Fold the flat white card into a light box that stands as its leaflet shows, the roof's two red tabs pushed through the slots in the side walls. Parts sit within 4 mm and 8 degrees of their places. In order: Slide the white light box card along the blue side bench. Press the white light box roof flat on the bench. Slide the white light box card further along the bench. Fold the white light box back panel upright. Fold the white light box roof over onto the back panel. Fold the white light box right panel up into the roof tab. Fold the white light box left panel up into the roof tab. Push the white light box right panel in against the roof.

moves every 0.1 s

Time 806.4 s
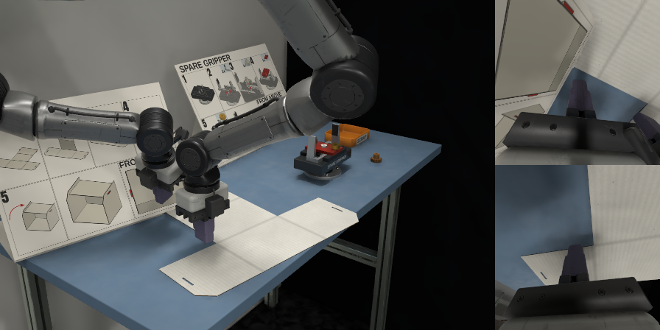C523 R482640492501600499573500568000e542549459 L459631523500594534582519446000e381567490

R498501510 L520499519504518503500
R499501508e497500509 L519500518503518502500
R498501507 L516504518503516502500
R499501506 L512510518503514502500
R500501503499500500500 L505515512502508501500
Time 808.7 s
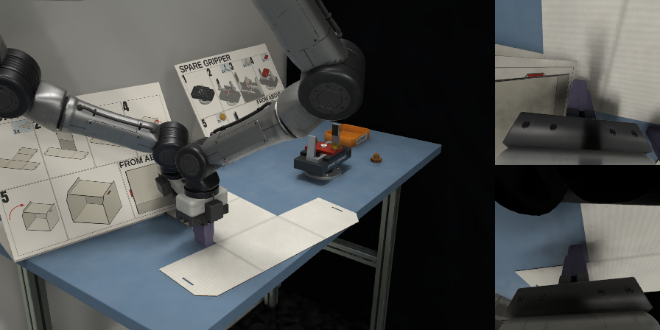C523 R482645497501600499573500568000e538551464 L467641534507592538560527425000e393562498

R500503499
R501503498
R502503497
R503503496
R504503495
R505503493 L500501499
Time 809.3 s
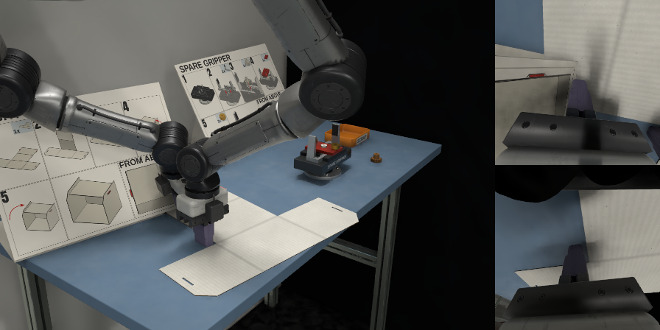C523 R482645497500600500573500568000e538551463 L467641534507592539560527425000e393562498

R506503492
R506503492
R506503493
R507503492 L501500499
R507503492
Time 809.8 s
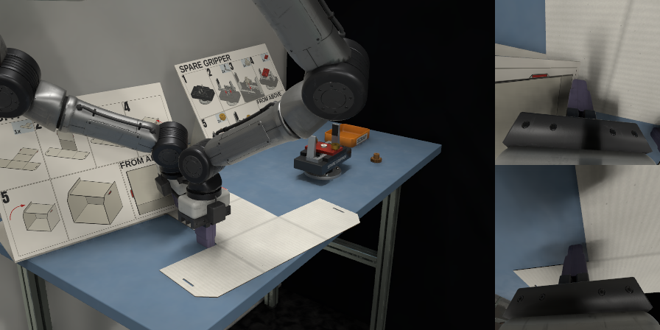C523 R482645496500600500573500568000e540551462 L467641534507592539560527425000e394562498

hold
L499501500500500500500
R505503494
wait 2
R505503493
R506503493 L499501501
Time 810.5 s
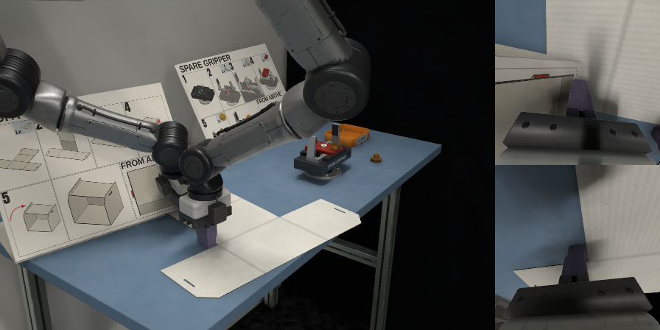C523 R483645495500600500573500568000e540551461 L467641534507592538560526425000e393562498

hold
R506503493 L498501502
hold
R506504492 L498501503
hold
R506504492 L497501503
hold
L497501504
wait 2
R506504491
hold
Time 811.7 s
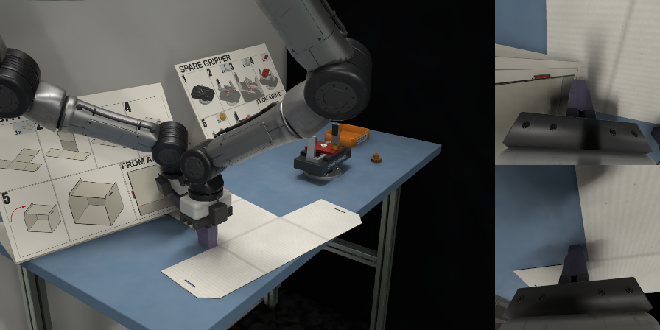C523 R483645495500600500573500569000e540551461 L468641534508592537561526425000e393562498

hold
R506504491 L496501506
hold
R506504490 L495502506
hold
R507504490
hold
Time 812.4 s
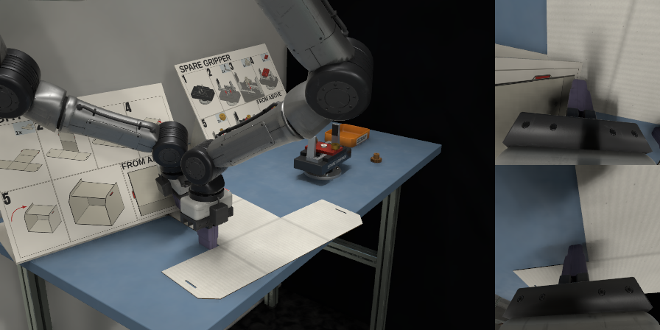C523 R484645495499600501573500569000e540550461 L468641534508593537561525424000e393562498

L495502507
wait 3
R507504490
L494502508
R508504489
L494502509502499501500
R509504489 L493502509
hold
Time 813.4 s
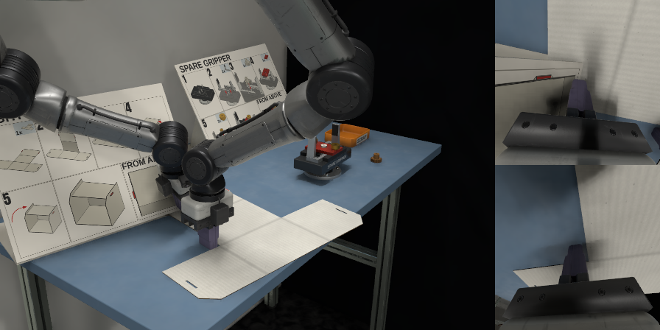C523 R484645495499600501573500569000e541550460 L468641534508593537562524425000e393562498

R509504488497499497500
L492503510
R508504489497500498500
L492502510502499503500
R509504489
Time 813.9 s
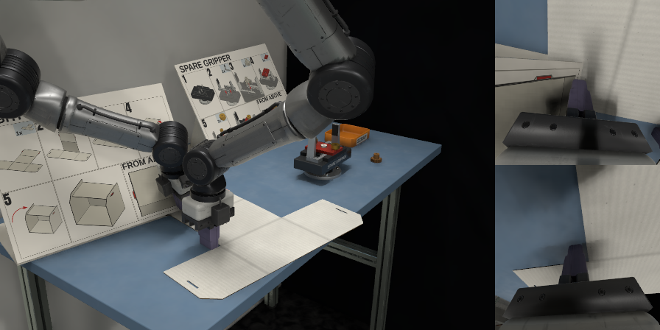C523 R484645494499600501572500569000e541550460 L468641534508593536562524425000e394562498

R509504490
R509504490497500497500
L491502510503500502500
R508504490497499498500
hold
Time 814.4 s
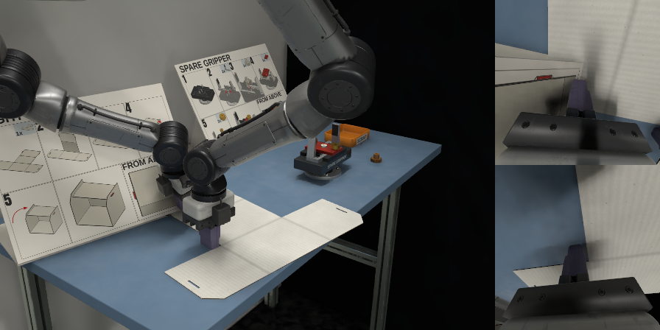C523 R485645495499600501572500570000e541550460 L468641534508593536563524426000e394562498

R509504490
R509504490497500497500
L491503510502499503500
R508504490
hold
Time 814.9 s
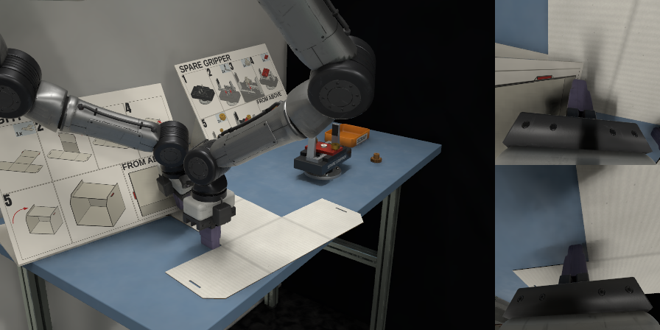C523 R485645495499600501571500570000e541550460 L468641534508593536563524426000e394562498

R509504491
hold
R509504491497499497500 L490503511503499502500
hold
R509504491
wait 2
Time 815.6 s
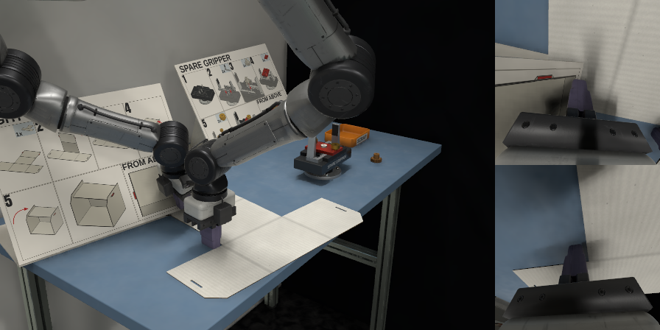C523 R485645495499600501570500571000e541550461 L468641534508593537564524427000e394562497

hold
R509504491497500498500 L490503510502499503500
hold
R509504491
R508504491
R508504491498499497500 L490503511
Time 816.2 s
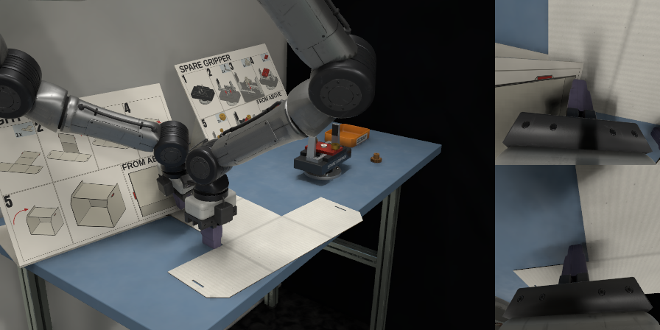C523 R486645495499600501570500571000e542550461 L468641534507593536565523428000e394562497

Le498497507
R509504492 L490503511503499503500
hold
hold
R509504492497500498500
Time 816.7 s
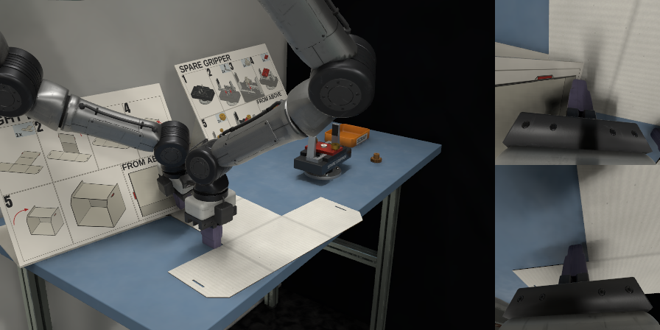C523 R486645495499600501569500572000e541549461 L468641534507593537565524428000e394561498

hold
R509504492
L490503510502499502500
R510504492498499497500
hold
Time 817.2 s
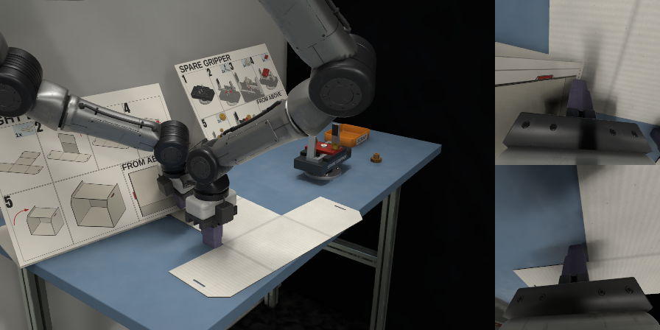C523 R486645496499600501568500573000e542549461 L468641534507593536566523429000e394561498

L490503510
L490503510503500503500
R509504492
hold
hold
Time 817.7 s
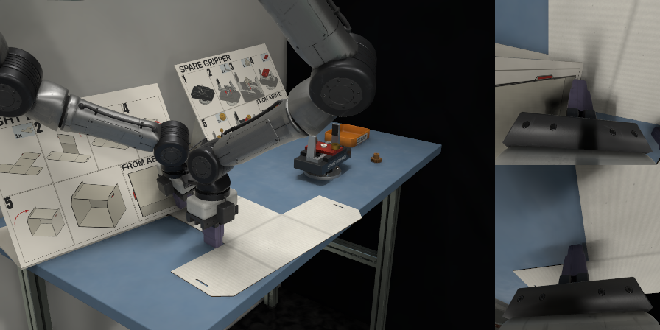C523 R486645496499600501568500573000e542549461 L468641534506593537567524429000e394561498

L490503510
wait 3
R509504490497500497500 L489503511
L489503511502499503500
R510504490 L489504511
L489504511
R511504489497499497500 L489504512
L488504512
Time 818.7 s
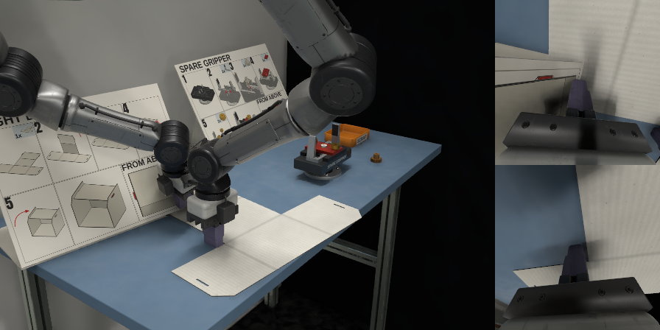C523 R486645496499600501568500574000e542549462 L467641535506593536567523430000e394561498

R511504489 L488504512503500503500
hold
R511504489
L487504512503499503500
R511504489497500497500
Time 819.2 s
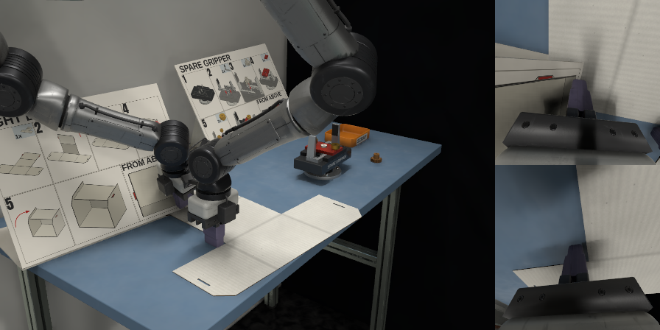C523 R487645496499600502567500574000e542549462 L467641535506593536568523430000e394561498

hold
hold
R511504489496500497500
hold
R511504489 L487504513503499504500
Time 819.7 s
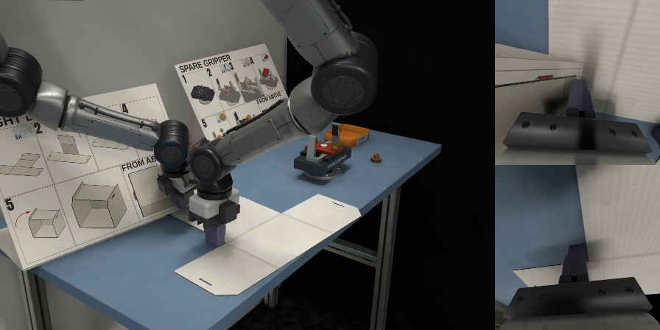C523 R487645497498600502566500575000e542548462 L467641535506593536568523431000e394561498

hold
R511504489497500496500
hold
R511504489496500497500
hold
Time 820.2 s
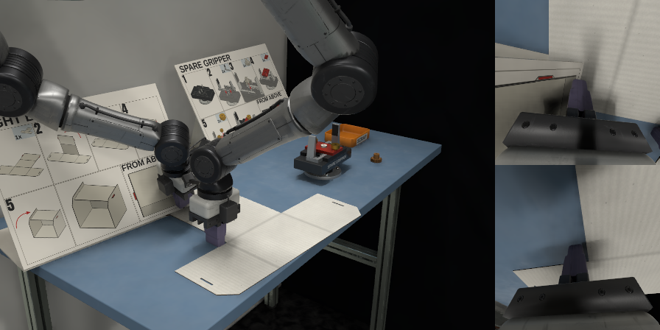C523 R487645497498600502566499575000e542548462 L467641535506593536569523431000e395561498

hold
R510504488497500496500 L487504512503499503500
hold
R511504489496499497500
L487505512503500504500
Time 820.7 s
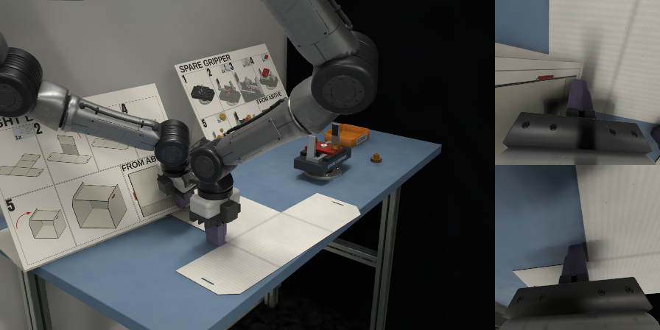C523 R488645497498600502565500576000e543548462 L467641535506593536570522432000e394561498

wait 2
R511504489
hold
L486505512503499504500
R511504490497500496500
hold
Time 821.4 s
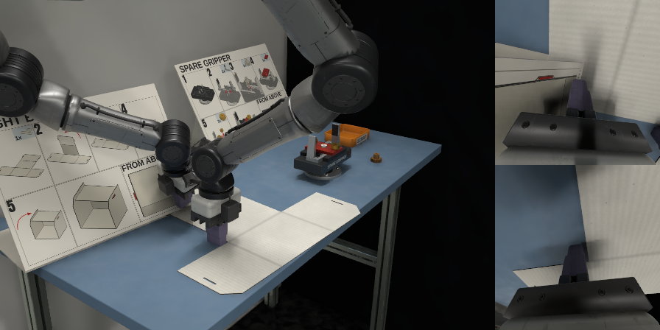C523 R488645498499600502564499577000e543548462 L467641535505593536570523433000e395561498

L486505512503500503500
R511504490496500497500
hold
L486505512503499504500
R510504489497500497500
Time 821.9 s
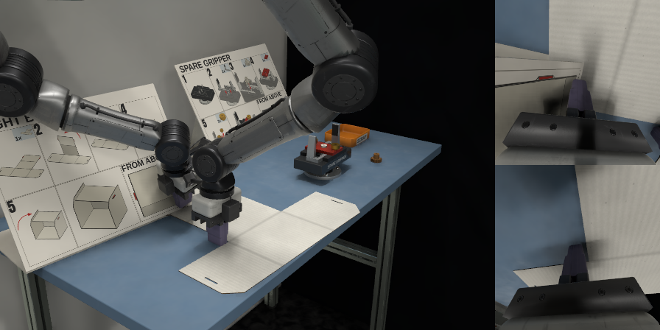C523 R488645498498600501564500577000e543548463 L467641535505593536571523433000e395561498

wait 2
R511504490497500496500
L486505512
hold
R511504490496500497500 L486505512503499504500
hold
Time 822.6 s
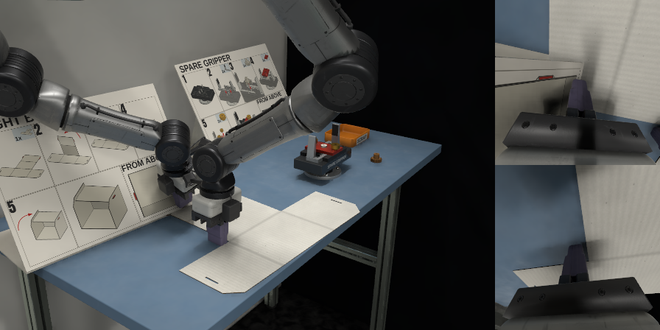C523 R489645498498600501563500577000e543548463 L467641535504593537572523434000e395561498

R511504490497500497500
hold
hold
R511504489497500496500 L485505512
hold
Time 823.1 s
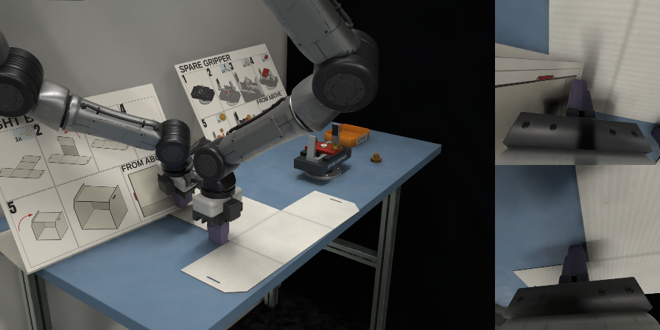C523 R489645499499600502563499578000e543548463 L467641536504593537572523434000e395561498

R511505488
R511505487
L485506513
R512505486
hold
L484506513
hold
R513505485
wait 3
L484506514
R514506484 L484507514
hold
R514506483 L483507515
hold
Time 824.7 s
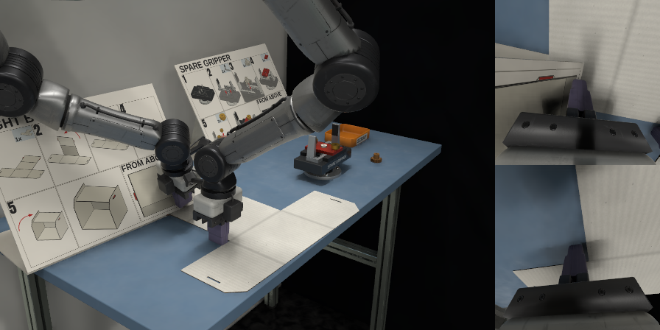C523 R489645498498600503562499578000e543548462 L467641536505593536572522434000e395561498

R515506483
R515506482
hold
hold
L483508516
R516507481 L482508516
hold
hold
R517507480 L482508517
hold
L481508517
R518507479
R518507479494501495500
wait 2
R518508479 L481509518
hold
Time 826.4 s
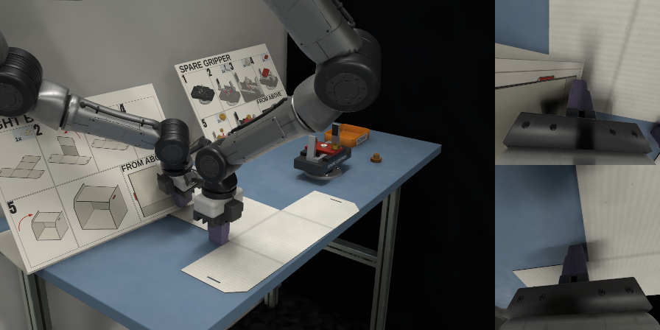C523 R489645498496600504562499578000e544547462 L467641536505594535572521434000e395561498

R518508478
hold
L480509518
R519508478
hold
R519508477
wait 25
R519508478494502494500 L480510519
hold
hold
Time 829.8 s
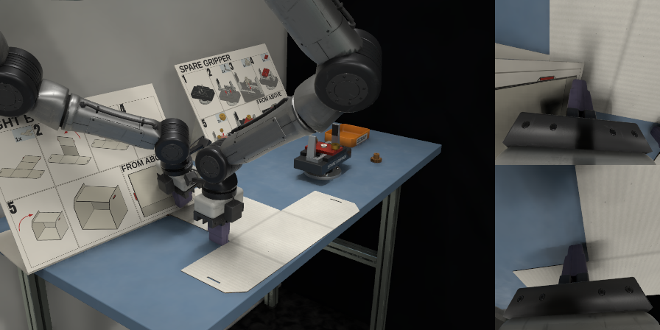C523 R489645498496600505563499578000e544547461 L467641536505594535572521434000e395561498

hold
hold
hold
hold
hold
hold
hold
hold
hold
hold
hold
hold
hold
hold
hold
hold
hold
hold
hold
hold
L480509518
hold
hold
hold
hold
hold
hold
hold
hold
hold
hold
hold
hold
hold
hold
R519508478
hold
hold
hold
hold
hold
hold
hold
hold
hold
hold
hold
hold
hold
hold
hold
hold
hold
hold
hold
hold
L479510518
hold
hold
hold
hold
hold
hold
R519509478
hold
hold
hold
hold
hold
R519509477 L479510519
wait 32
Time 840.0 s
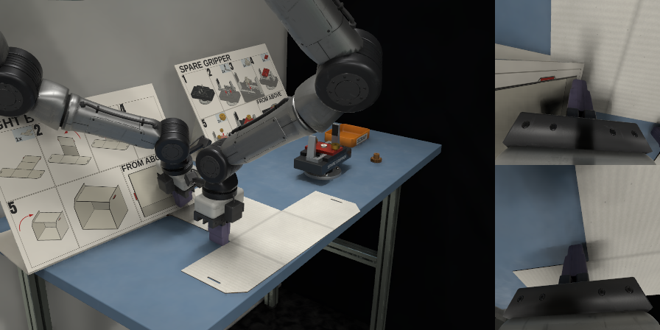C523 R489645498496600505563499578000e544547461 L467641536505594535573520434000e395561498

R519509477493502494500
hold
hold
hold
hold
hold
hold
hold
hold
hold
hold
hold
hold
hold
L479510518
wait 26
L479510518
hold
hold
hold
hold
hold
hold
hold
hold
hold
hold
R519508478494500495500
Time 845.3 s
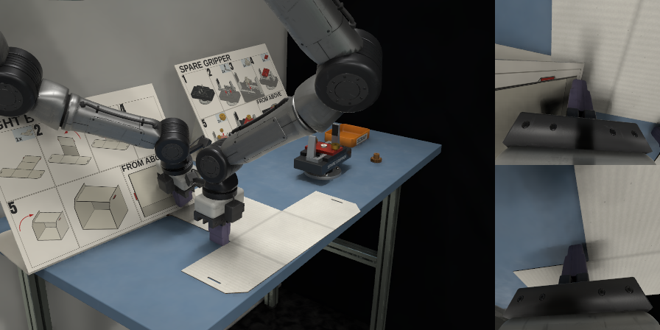C523 R489645498496600504563499577000e544547461 L467641536505594535572520434000e395561498

hold
R519509478494501494500
hold
hold
hold
hold
hold
hold
R519508477
hold
L478511518
hold
hold
hold
L478511519
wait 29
R519508477
hold
hold
hold
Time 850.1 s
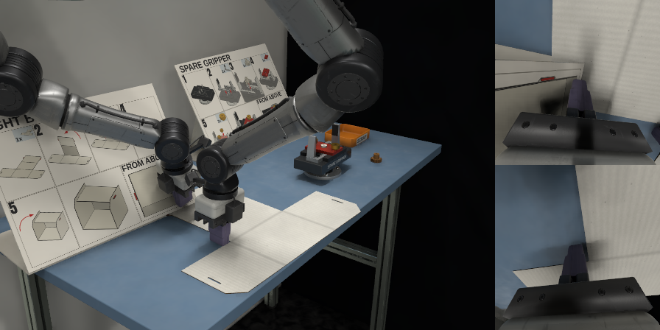C523 R489645498496600505563499578000e544547461 L467641536505594535572520434000e395561498

hold
hold
hold
hold
hold
hold
hold
hold
hold
hold
hold
R519509477
hold
L478512518
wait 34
R519509477494502494500
hold
hold
R519509477493501494500
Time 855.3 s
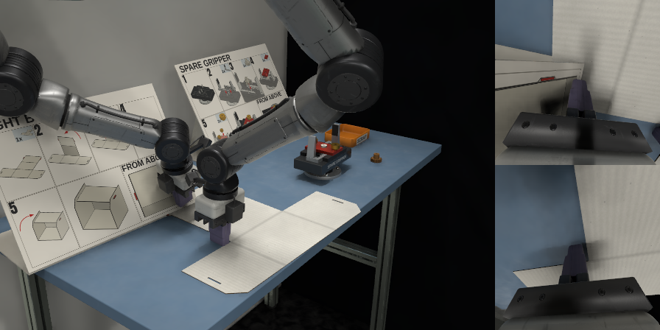C523 R489645498496600505564499577000e544547461 L467641536505594535572521434000e395561498

hold
hold
hold
hold
hold
hold
hold
hold
R519509478
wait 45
L478512518
hold
hold
hold
hold
hold
hold
hold
hold
hold
hold
hold
hold
hold
R518509478494500494500
hold
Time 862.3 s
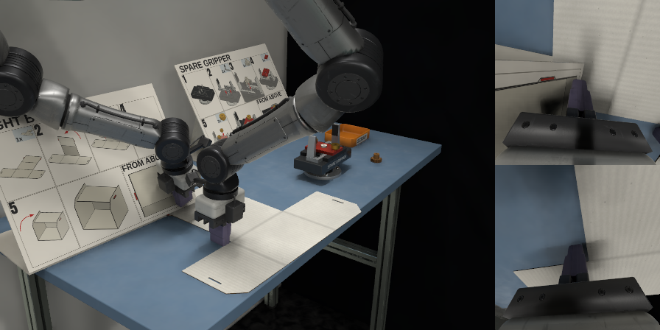C523 R490645498497600504563499577000e544547461 L467641536505594535572521434000e395561498

hold
hold
hold
hold
hold
hold
hold
hold
hold
hold
hold
hold
hold
hold
hold
hold
hold
hold
hold
R519509478
hold
hold
hold
hold
hold
hold
hold
hold
hold
hold
hold
hold
hold
hold
hold
hold
hold
hold
hold
R518508477
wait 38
R519509478
hold
hold
hold
hold
hold
hold
R519508478
hold
hold
hold
hold
hold
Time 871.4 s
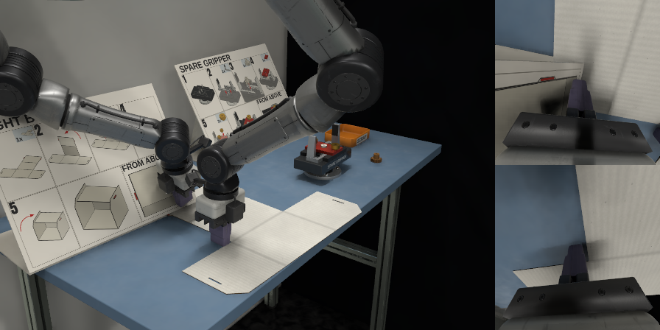C523 R490645497496600504563499578000e544547461 L467641536505593535572521434000e395561498

R519508478494502494500
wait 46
R518508477
hold
hold
hold
hold
L478512518
hold
hold
hold
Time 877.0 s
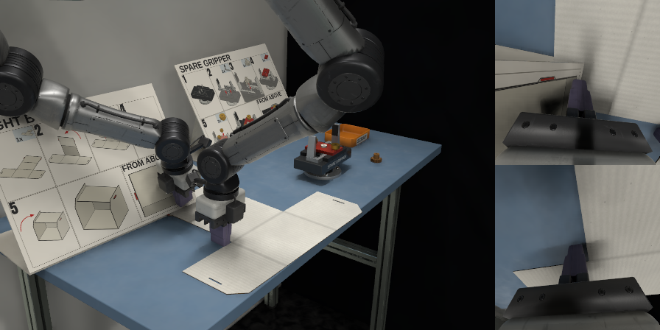C523 R490645497497600504564499577000e544547460 L467641536505594535572521434000e395561498

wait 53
R518509477
hold
hold
hold
hold
hold
hold
hold
hold
hold
hold
hold
hold
hold
hold
hold
hold
hold
hold
hold
hold
hold
hold
hold
hold
hold
hold
hold
hold
hold
hold
hold
hold
R518508477
hold
hold
hold
hold
hold
hold
hold
hold
hold
hold
hold
hold
hold
hold
hold
hold
hold
hold
hold
hold
hold
hold
hold
hold
hold
hold
hold
hold
hold
hold
hold
hold
hold
hold
hold
hold
hold
hold
hold
hold
hold
hold
hold
hold
hold
hold
hold
R519508477
L477513518
hold
hold
hold
hold
hold
hold
hold
hold
hold
hold
hold
hold
hold
hold
hold
hold
hold
hold
hold
hold
hold
hold
hold
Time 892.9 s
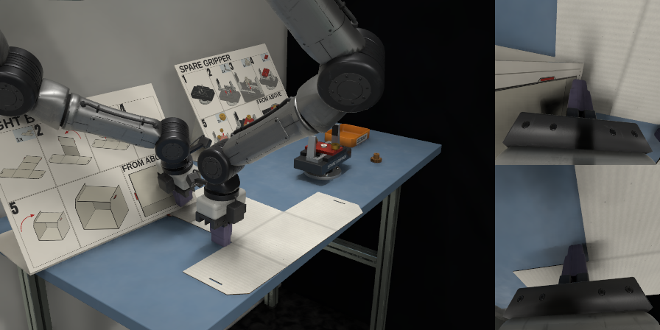C523 R490645497496600504564499577000e545547460 L467641537505594535572520434000e395561498

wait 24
R518509478 L478512517
hold
hold
hold
R518509478494500495500
Re504497499
hold
hold
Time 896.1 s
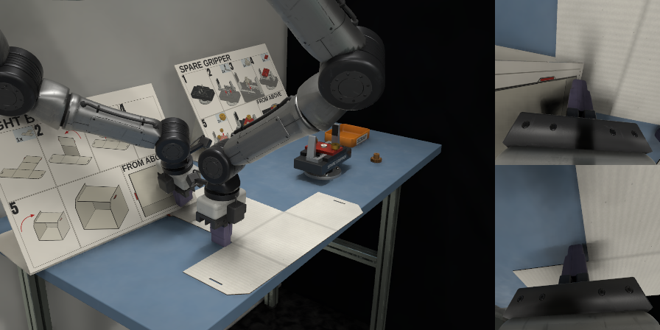C523 R490645497496600504563499578000e545546461 L467641537505593535572521434000e395561498

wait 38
R518509478
hold
hold
L477513517
hold
hold
R518508478
hold
hold
hold
hold
hold
hold
hold
hold
hold
hold
hold
hold
hold
hold
hold
hold
hold
hold
hold
hold
hold
R518508478494502494500
hold
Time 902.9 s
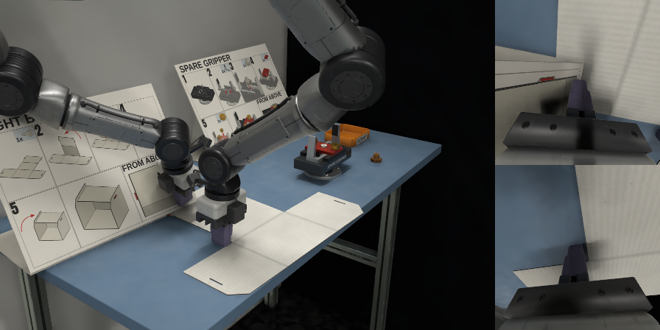C523 R490645497496600504564499577000e545546461 L467641537505593535572521434000e395561498

hold
hold
hold
hold
hold
hold
hold
hold
hold
hold
hold
hold
hold
hold
hold
hold
hold
hold
hold
hold
hold
hold
hold
L477512517
hold
R518509478
hold
hold
hold
hold
hold
hold
hold
hold
hold
hold
hold
hold
hold
hold
hold
hold
hold
hold
hold
hold
hold
hold
hold
hold
hold
hold
hold
hold
hold
hold
hold
hold
hold
hold
hold
hold
hold
hold
hold
hold
hold
R518508477
hold
hold
hold
hold
hold
L477513517
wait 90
R518509478
hold
hold
hold
hold
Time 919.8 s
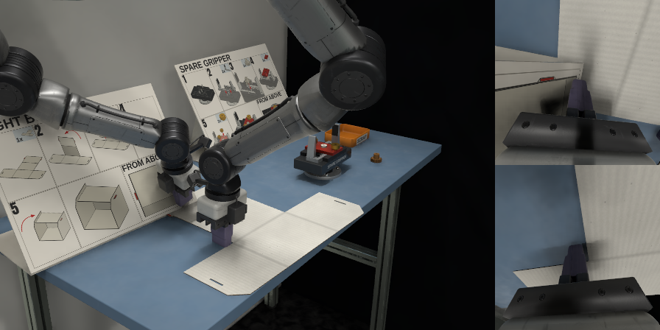C523 R491645497496600504564499577000e545546461 L467641537505593535572521434000e395561498

R518508478
hold
L477512517
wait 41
R518508478
hold
hold
hold
hold
hold
hold
hold
hold
hold
hold
hold
hold
hold
hold
hold
hold
hold
hold
hold
hold
hold
hold
hold
hold
hold
hold
hold
hold
hold
hold
hold
hold
hold
hold
hold
hold
hold
hold
R518508478
hold
R518508478493500494500
hold
R518508478494501494500
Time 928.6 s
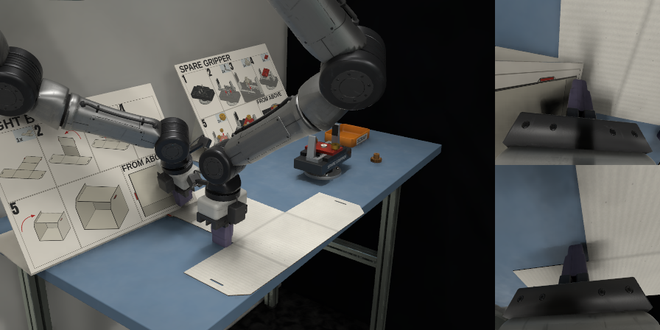C523 R491645496496600504563499577000e545546461 L467641537505593535572521434000e394561498

hold
hold
hold
hold
hold
hold
hold
hold
hold
hold
hold
hold
L477513517
hold
hold
hold
hold
hold
hold
hold
hold
hold
hold
hold
hold
R518508478
hold
hold
hold
hold
hold
hold
hold
hold
hold
hold
hold
hold
hold
hold
hold
hold
hold
hold
hold
hold
hold
hold
hold
hold
hold
hold
R518508478
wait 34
R518508478
hold
hold
hold
hold
hold
hold
hold
hold
hold
hold
hold
hold
hold
hold
R518508478494502494500
hold
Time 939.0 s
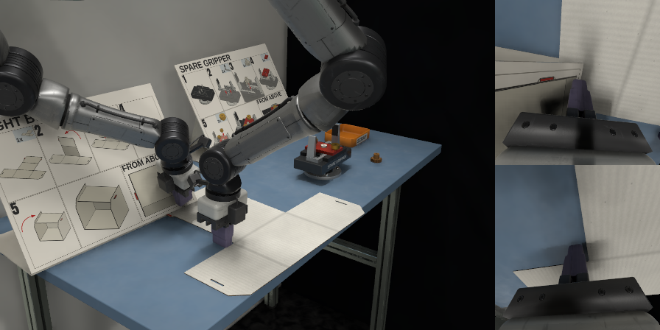C523 R491645496497600504564499577000e545546461 L467641537505593535572521434000e395561498

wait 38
R518509478494500495500
hold
hold
hold
hold
hold
hold
hold
hold
hold
hold
hold
hold
hold
hold
R518508478
hold
L478512517
hold
hold
